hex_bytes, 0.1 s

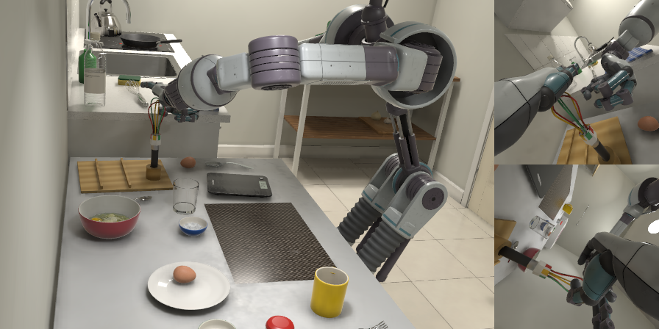R -203 579 1813, -59 -1 -80, 80 -4 -59, 23, tips 24 28 134, 25 88 135, 9 55 93. L -235 579 1792, -25 88 40, 46 47 -75, 35, tips 73 -128 92, 38 -177 119, 6 -190 125. Base. Camera 808, 4 37 93, 99 -11 0

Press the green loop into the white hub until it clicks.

800800800800800800CC88008008008008008008008008007FD7C285D800800800B3F800800800800800800800800800800800800
